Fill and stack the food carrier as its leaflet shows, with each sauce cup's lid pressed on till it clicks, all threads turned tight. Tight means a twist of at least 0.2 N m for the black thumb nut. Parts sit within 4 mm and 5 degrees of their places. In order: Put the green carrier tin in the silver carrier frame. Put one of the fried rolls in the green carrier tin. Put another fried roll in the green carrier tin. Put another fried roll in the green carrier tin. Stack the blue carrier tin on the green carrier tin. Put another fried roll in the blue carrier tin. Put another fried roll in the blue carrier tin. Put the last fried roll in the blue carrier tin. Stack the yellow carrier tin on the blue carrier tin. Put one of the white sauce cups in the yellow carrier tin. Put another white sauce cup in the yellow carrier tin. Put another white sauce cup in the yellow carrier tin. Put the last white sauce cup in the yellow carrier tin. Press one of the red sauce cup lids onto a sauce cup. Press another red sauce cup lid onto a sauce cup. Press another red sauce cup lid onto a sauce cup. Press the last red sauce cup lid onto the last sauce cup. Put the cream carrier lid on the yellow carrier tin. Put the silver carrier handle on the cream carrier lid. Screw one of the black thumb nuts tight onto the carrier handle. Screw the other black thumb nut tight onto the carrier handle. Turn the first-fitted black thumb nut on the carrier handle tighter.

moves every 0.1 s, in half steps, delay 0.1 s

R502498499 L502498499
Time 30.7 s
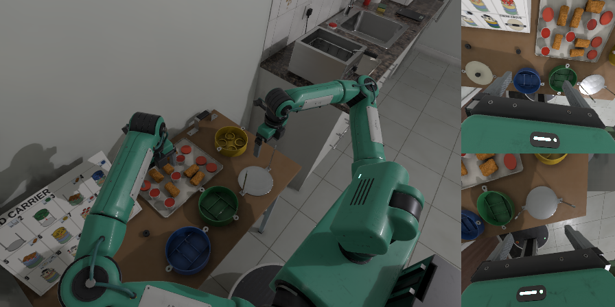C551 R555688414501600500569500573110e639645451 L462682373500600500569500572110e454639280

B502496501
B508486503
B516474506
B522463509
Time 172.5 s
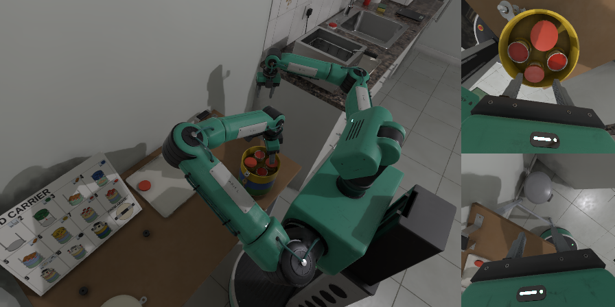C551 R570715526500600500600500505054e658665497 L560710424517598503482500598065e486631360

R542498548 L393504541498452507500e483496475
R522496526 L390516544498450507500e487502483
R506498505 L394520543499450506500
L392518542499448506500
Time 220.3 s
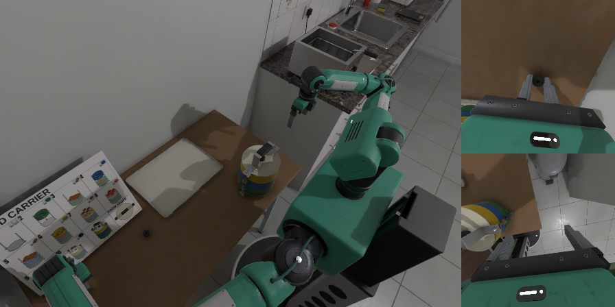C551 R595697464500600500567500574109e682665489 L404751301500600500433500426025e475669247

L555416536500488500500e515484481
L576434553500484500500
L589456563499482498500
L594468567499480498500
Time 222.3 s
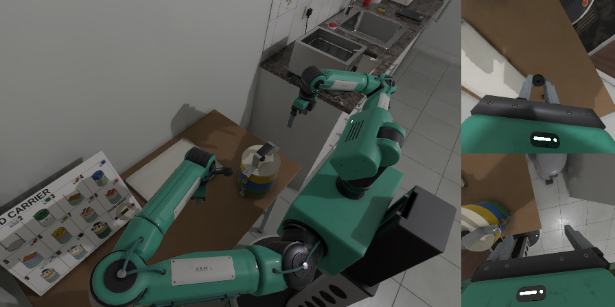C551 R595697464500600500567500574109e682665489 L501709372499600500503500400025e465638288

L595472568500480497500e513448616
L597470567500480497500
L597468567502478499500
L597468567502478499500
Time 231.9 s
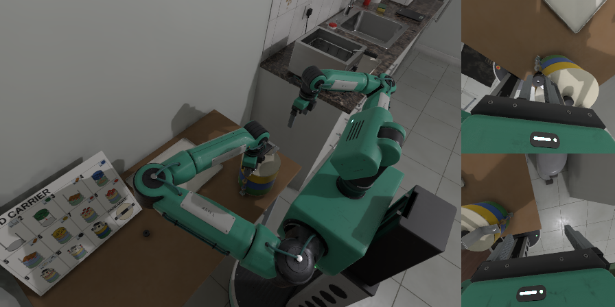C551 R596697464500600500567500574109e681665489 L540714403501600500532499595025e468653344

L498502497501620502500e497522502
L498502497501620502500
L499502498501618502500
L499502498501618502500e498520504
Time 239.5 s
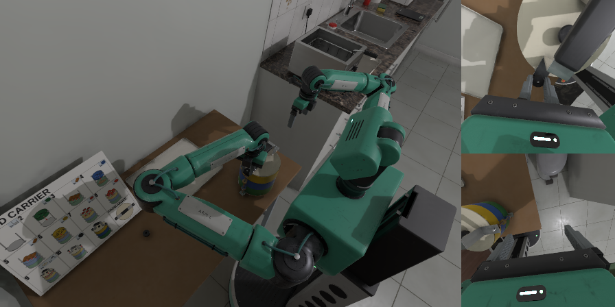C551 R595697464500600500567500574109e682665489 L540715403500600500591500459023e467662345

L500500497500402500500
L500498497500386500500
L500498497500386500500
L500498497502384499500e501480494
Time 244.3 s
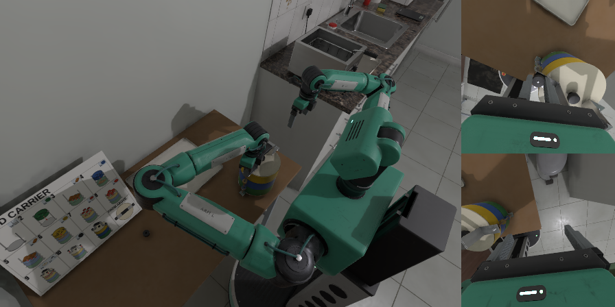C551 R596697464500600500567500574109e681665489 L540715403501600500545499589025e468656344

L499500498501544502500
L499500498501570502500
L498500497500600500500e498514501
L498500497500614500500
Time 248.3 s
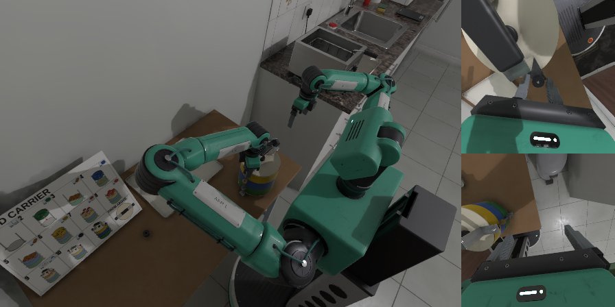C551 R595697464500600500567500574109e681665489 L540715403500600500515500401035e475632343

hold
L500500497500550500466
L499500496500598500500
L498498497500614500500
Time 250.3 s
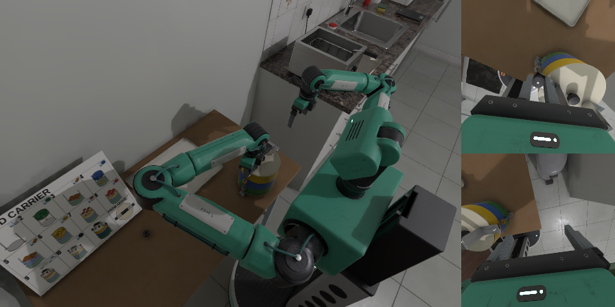C551 R595697464500600500567500574109e682665489 L540715403501600501556499583024e467657344

L500500497500616500500
L499500496500616500500
L499500496501616502500
L499500496501616502500
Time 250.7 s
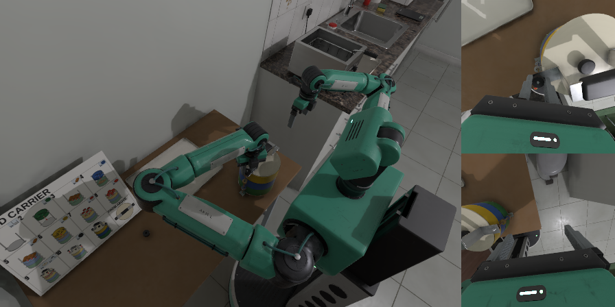C551 R596697464500600500567500574109e682665489 L540715403501600500598499519024e467660344

L499500496500606503500e502508506
L499500496500566503500
hold
hold
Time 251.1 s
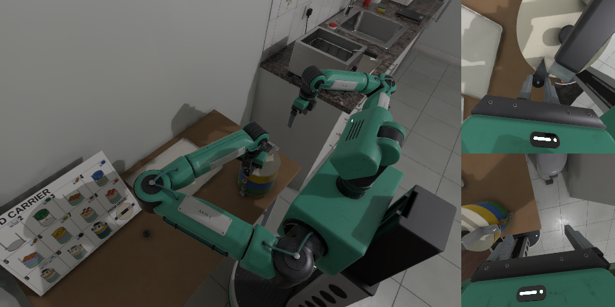C551 R596697464500600500567500574109e681665489 L540715403501600500591499458024e467662345

L499500496500500500500
hold
hold
L500500497501450502510
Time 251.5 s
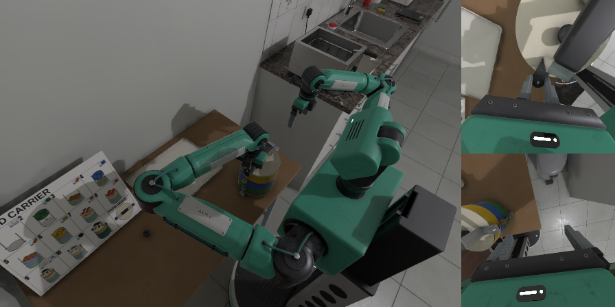C551 R596697464500600500567500574109e681665489 L540715403501600500591499458024e467662345

L500500497500400500500
L500498497500386500500
L500498497500384500500e500482497
L500498497500384500500
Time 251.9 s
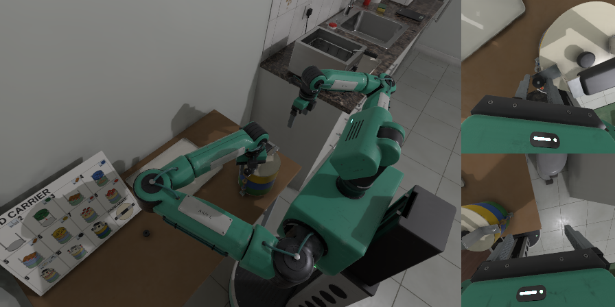C551 R595697464500600500567500574109e681665489 L540716403500600500593500537034e467659345

L500498497500386500500
L500498497502384499500e502480496
L500498497502386499500
L500498497500386500500
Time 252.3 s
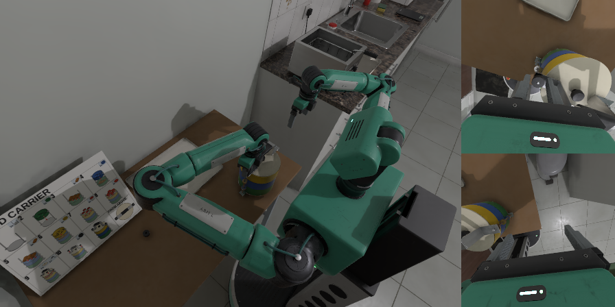C551 R595697464500600500567500574109e682665489 L540715403500600501541499591034e468656344

L500498497500384500500
L500498497502384499500e505476496
L500500497502384499500
L500498497500384500500
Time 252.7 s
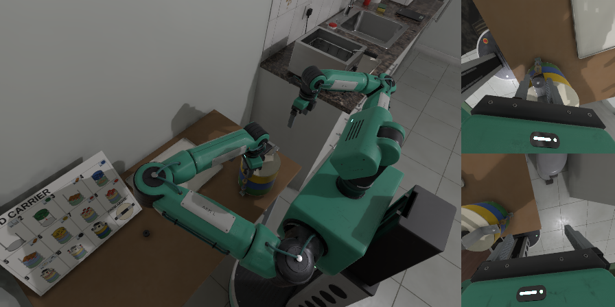C551 R595697464500600500567500574109e682665489 L540716403500600501456499590034e468652344

L500498497500384500500
L499498498500386500500
L500498497502386499500e506476498
L500498497502384499500
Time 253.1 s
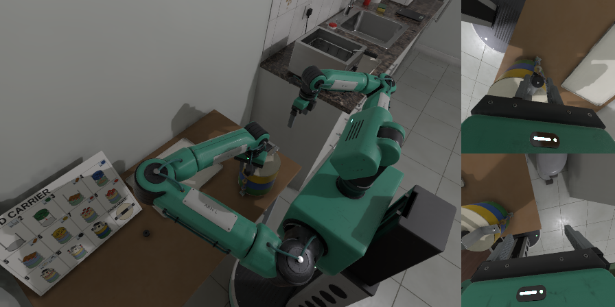C551 R595697464500600500567500574109e682665489 L540716403500600500403500523034e469648344

L500498497500384500500
L500500497500384500500
L500498497500384500500e512470499
L500498497500386500500
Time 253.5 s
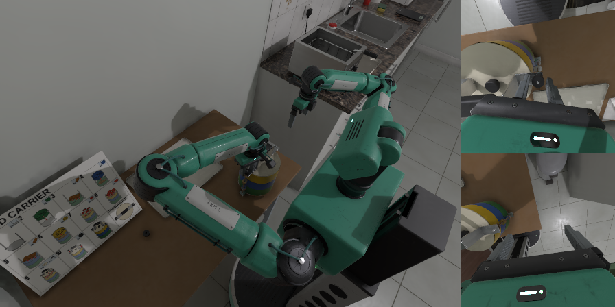C551 R595698464500600500567500574109e682665489 L540716403500600500428500430034e472640343

L500498497500386500500
L500498497502386499500
L500498497500392500500
L500498497500434500500
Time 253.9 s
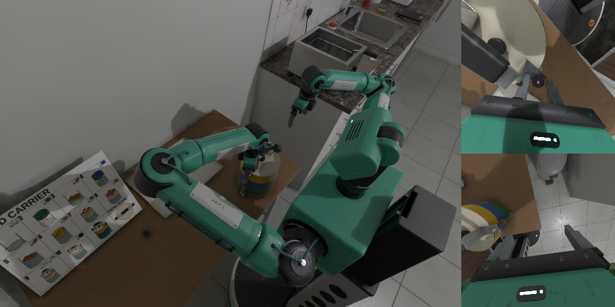C551 R595697464500600500567500574109e681665489 L540715403500600500505500400034e474634343

hold
hold
L500498497500500500500
hold
L500498497500508500466
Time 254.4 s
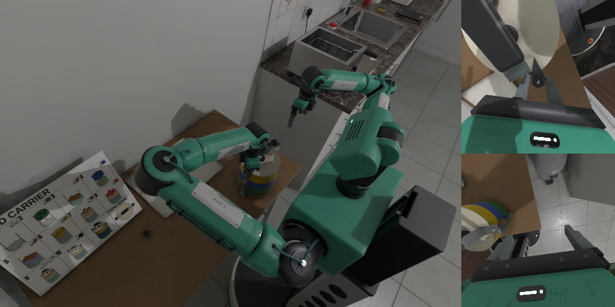C551 R595697464500600500567500574109e681665489 L540715403500600500516500401034e474633343

L500498497500550500500e496510501
L500498497500592500500
L500500497500610500500
L500500497501614502500
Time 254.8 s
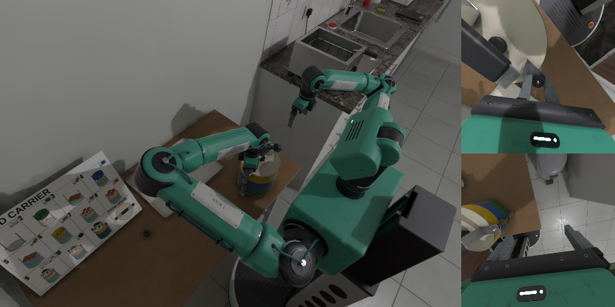C551 R595697464500600500567500574109e681665489 L540715403500600500469500405025e473638343

L500500497501616502500e490528503
L500500497500614500500
L500500497500616500500
L500500497500612500500e494524502
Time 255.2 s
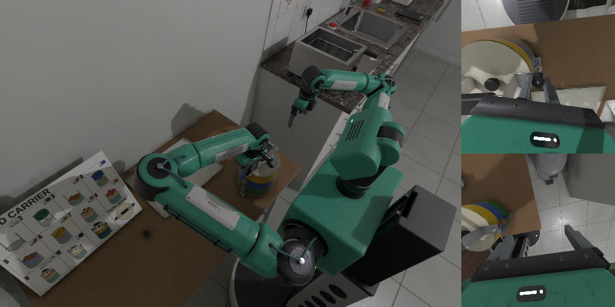C551 R595697464500600500567500574109e682665489 L540715403500600500407500464025e470644343

L500500497500612500500
L500500497500608500500
L500500497501584502500
L500500497501554502500
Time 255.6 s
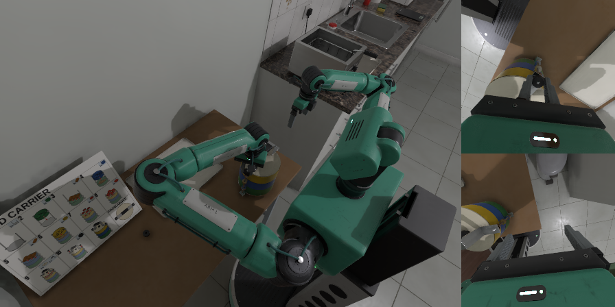C551 R595697464500600500567500574109e682665489 L540715403500600501410500543025e469649343

L500500497500540500500
L500500497501538502500
L500500497501538502500
L500500497501542502500e501500502
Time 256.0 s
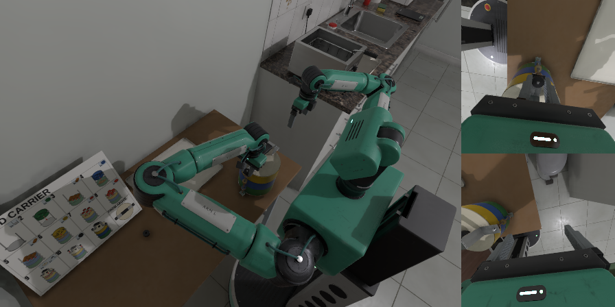C551 R595697464500600500567500574109e682665489 L540715403500600501428500570025e468651343

L500500497501570502500
L500500497501598502500
L500500497501612502500
L500500497501614502500
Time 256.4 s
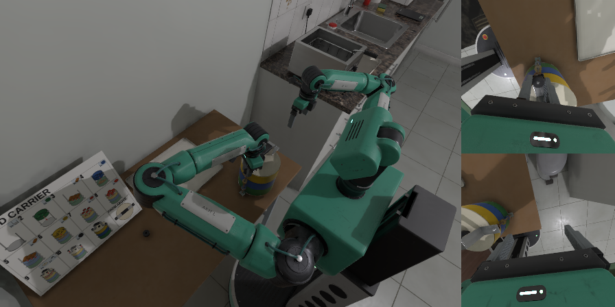C551 R595697464500600500567500574109e682665489 L540716403501600500480500598025e468654344

L500500497501614502500e497518502
L500500497501616502500
L500500497501614502500
L500500497500614500500e500514503
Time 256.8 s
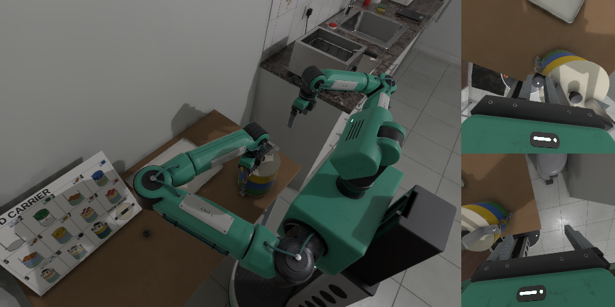C551 R595697464500600500567500574109e682665489 L540716403500600500563500578025e467658344

L500500497500612500500
L500500497500614500500
L500500497500614500500
L500500497500606500500e500514503
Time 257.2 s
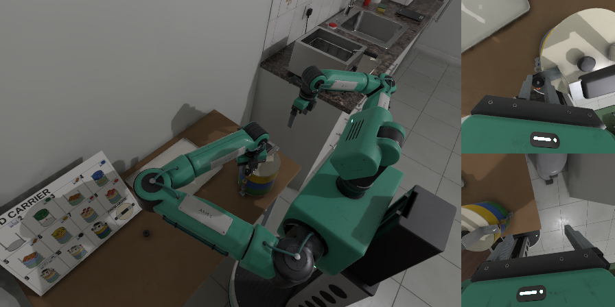C551 R595697464500600500567500574109e682665489 L540716403500600500600500502025e467662345

L500500497500566500500
L500500497500524500500
hold
hold
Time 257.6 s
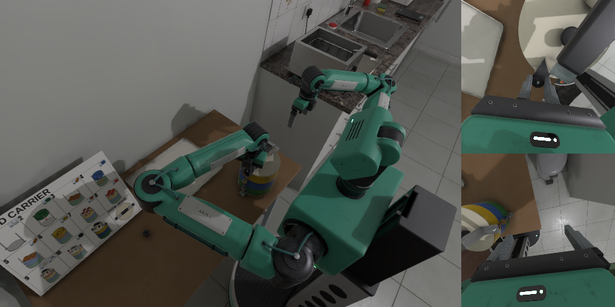C551 R595697464500600500567500574109e682665489 L540716403500600500593500462025e467662345

R507498522500502500500 L500500497500500500517
R513498550500504500500 L500496497
R519498571500506500500 L499470496
R524498587500506500500 L492444493500496500500
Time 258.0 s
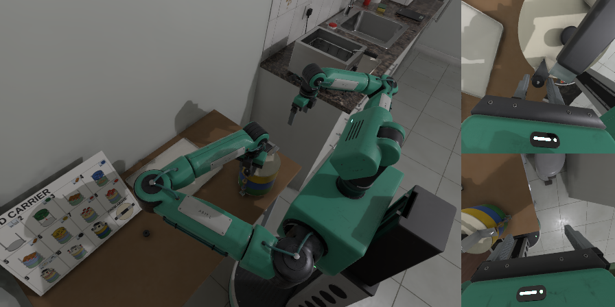C551 R597698472500600499569501573109e686667487 L540715403500600500593499462042e467661345

R526498596503506500500 L464446479501480502500
R526498596503508500500 L434466463500464500500
R522496591502508499500 L415500451502456499500
R521496587502508499500 L408532449500452500500e466518393
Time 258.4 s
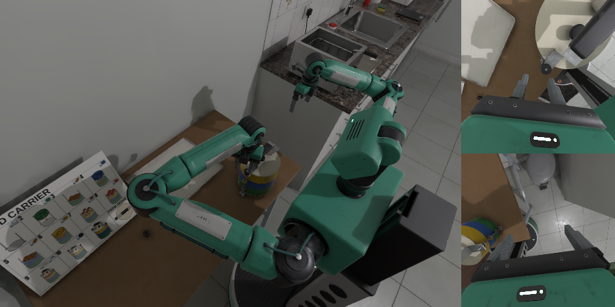C551 R603698493500600499573501569109e691669484 L530706398500600500598500480042e462659330

R517496572 L407546450500450500500
R514498552503504500500 L408548449500450500500
R507498525 L411546450500452500500
L408546449498452501500
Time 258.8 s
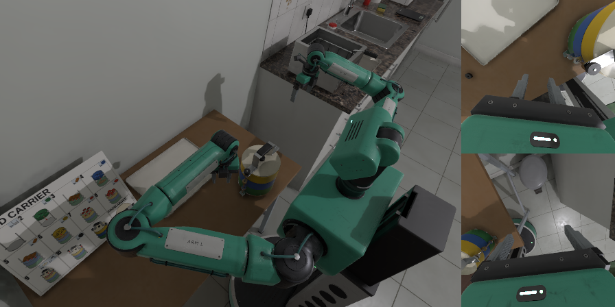C551 R606698507500600499575500566109e691670484 L510716387501600501598499518042e458665306

R500496497 L408548449498452501500
L408548449500452500500e506520410
Re497494500 L408546449501452502500
L408546449501452502500
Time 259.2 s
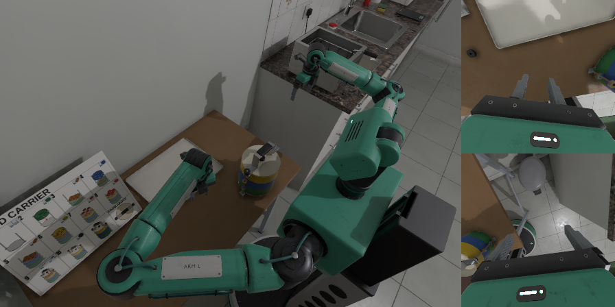C551 R606698508500600500575500566109e691669484 L489727376501600500585499553042e459670285

L410548451500452500500
L408548449500450500500
L410546451498450501500
L410546451500452503500
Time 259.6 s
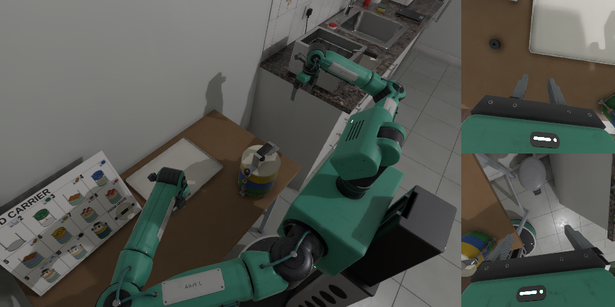C551 R606697508500600500575500566109e692669484 L472736366501600500563499577042e462674273

L410546451501454502500
L414544453501454502500
L431534462500462500500
L452524474500474500500
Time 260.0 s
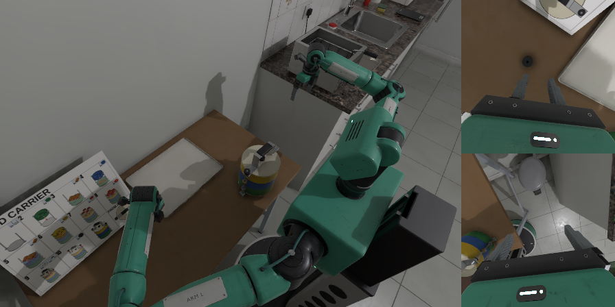C551 R606697508500600500575500566109e692669484 L450748354500600500528500596042e466678263

L475512487501486502500
L494502495
hold
hold
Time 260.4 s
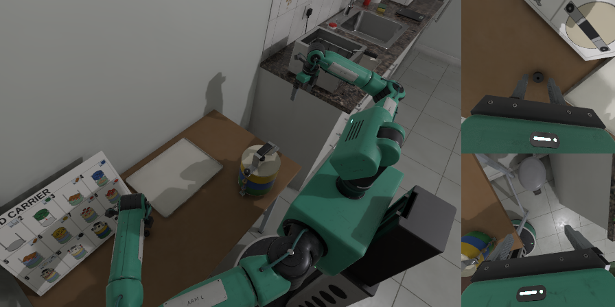C551 R606697508500600500575500566109e692669484 L445750352500600501519499598042e466678262

hold
hold
L503498500
R500498497
hold
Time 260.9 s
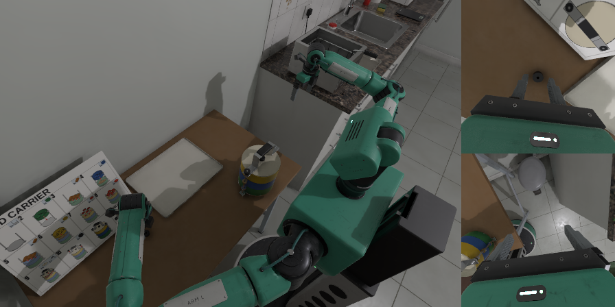C551 R606697508500600500575500566109e691669484 L445750352500600501519499598042e466678262

hold
L502512499498500501500
L503526498
L503528498
L502522499
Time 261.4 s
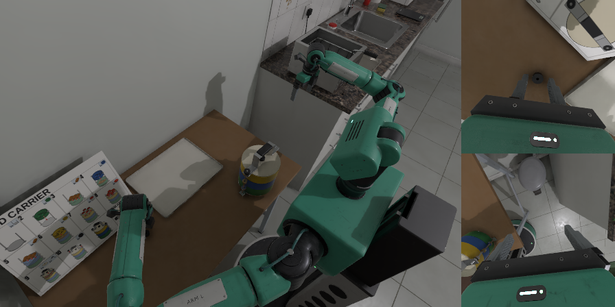C551 R606697508500600500575500566109e691669484 L445753352500600500519500598042e466679263

L502512499e498498504
L500502497
hold
hold
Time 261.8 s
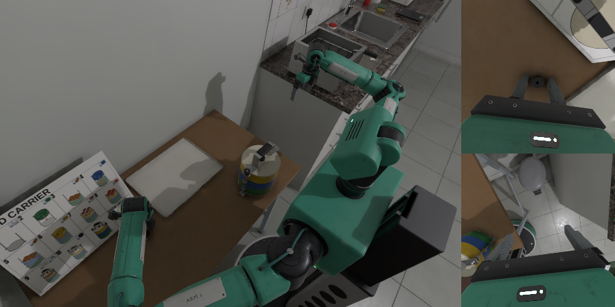C551 R606697508500600500575500566109e692669484 L445756352500600500519500598042e466679264

L502498499500500500460
L502498499500500500460
L502498499500500500460
hold
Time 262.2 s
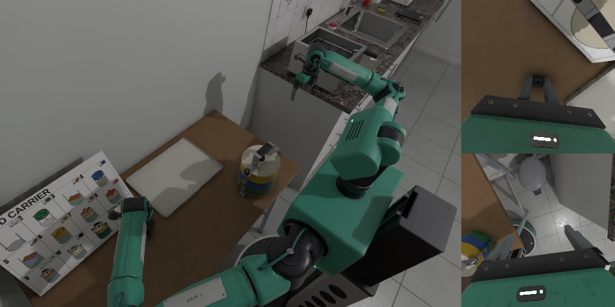C551 R606697508500600500575500566109e692669484 L445756352500600500519500598024e466679264

L502494499
L502466499
L503434500500498500500
L513408507500490500500
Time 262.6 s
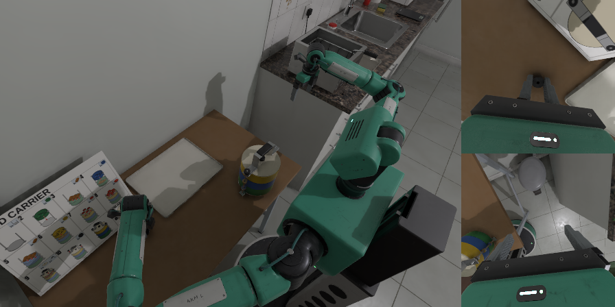C551 R606697508500600500575500566109e692669484 L445749352500600500518500598024e466677263

L527394515500482500500
L542392526499470498500
Re496500501 L558402536500458497500e487468530
L572418545500448500500e484468542
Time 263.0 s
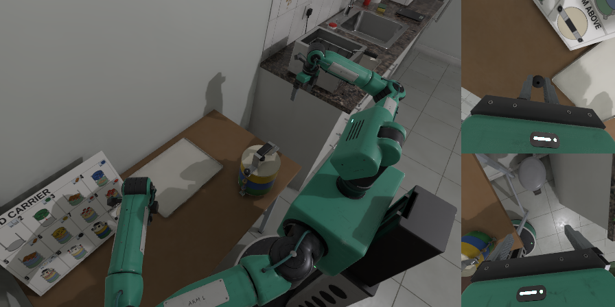C551 R606697507500600500575500566109e692669484 L454727358500600500496500600024e465671265

L584434551500440500500e482474552
L592450558500432500500e479478569
L594462561502428499500e480478573
L597466562502428499500e483476583
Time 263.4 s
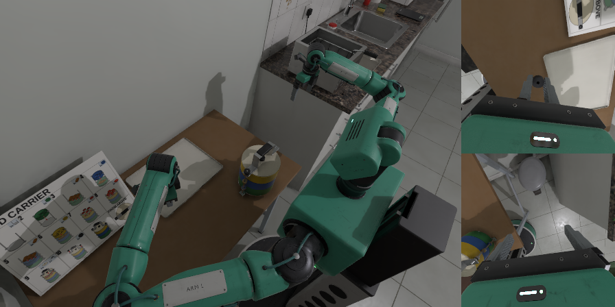C551 R606698507500600500575500566109e692669484 L471716369499600500454500589024e462667275

L597466562500428497500
L597468562502428499500
L597468562500428500500
L597466562500426500500e504460608
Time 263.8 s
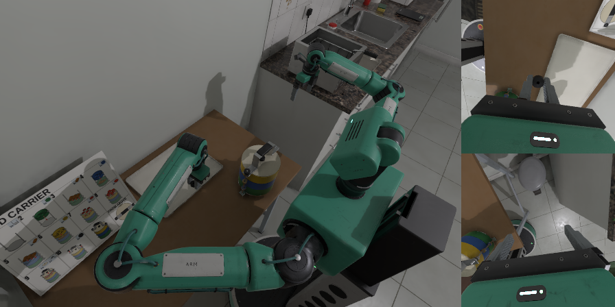C551 R606697508500600500575500566109e691669484 L495708385500600499411500546024e458659300

L596468560502426499500e513458606
L596468560502428499500e519458604
L598466559502426499500e528454607
L599466560502426499500e537450605
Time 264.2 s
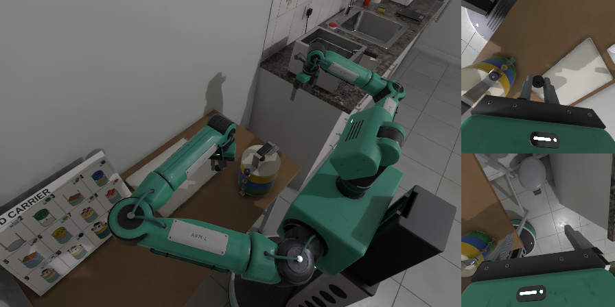C551 R606697508500600500575500566109e691669484 L516701399500600499400500491024e462649324

L596468560502428499500
L596468560500428500500
L596466560500426500500
L596466560503426500500
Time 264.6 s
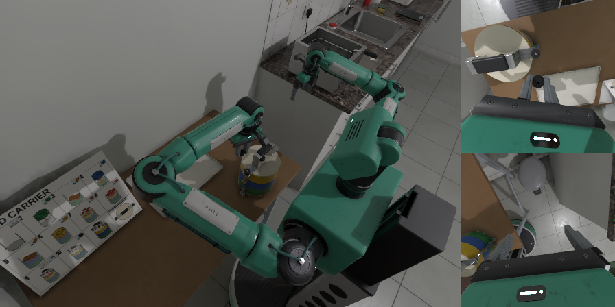C551 R606698508500600500575500566109e691669484 L537694414500600499420499440024e474638346

L599466560503426500500
L598470559502428499500
L596478560502428499500
L595498558502428499500
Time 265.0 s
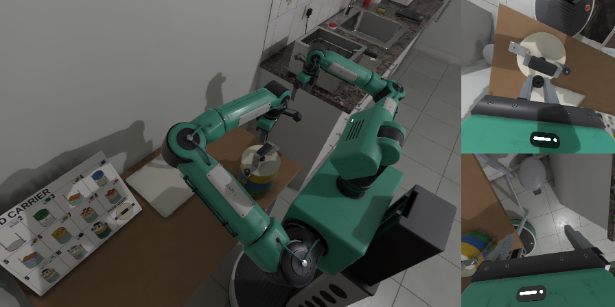C551 R606698508500600500575500566109e691669484 L559688428500600499464499407024e492627364

L591526556502432499500
L571562544502446499500
L545588529503464500500
L521584514502480499500
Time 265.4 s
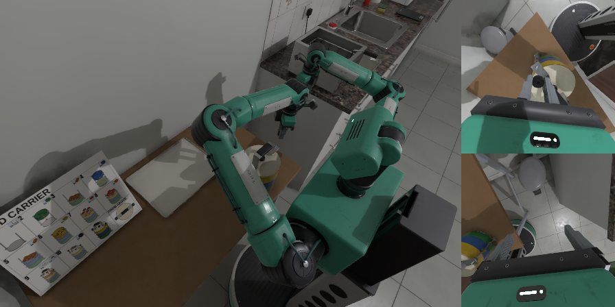C551 R606698508500600500575500566109e691669484 L574697438500600499502499400024e505626374

L507564502502492499500
L500536497
hold
hold
